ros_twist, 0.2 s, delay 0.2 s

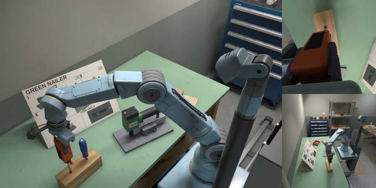R 476 454 233, -2 19 -98, 100 3 -1, 41. Base. Camera -189 726 1016, 52 -57 -64, -74 -67 0

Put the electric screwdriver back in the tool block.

twist: {linear: {x: -0.005, y: 0.000, z: -0.106}, angular: {x: 0.00, y: 0.00, z: 0.00}}
gripper: {position: 0.032}
cmd_vel: {linear: {x: 0.000, y: 0.000}, angular: {z: 0.00}}
